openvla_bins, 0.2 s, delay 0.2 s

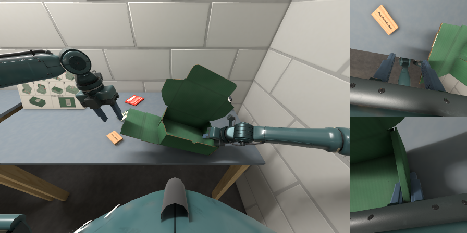R 161 105 600, -40 22 89, 90 30 33, 9. L -246 2 456, 12 73 67, 99 -10 -6, 53. Base. Head 0 42. Camera 508, 0 -74 -67

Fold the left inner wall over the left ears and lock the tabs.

128 128 128 128 128 128 0 150 137 138 128 128 128 124 128 128 128 128 128
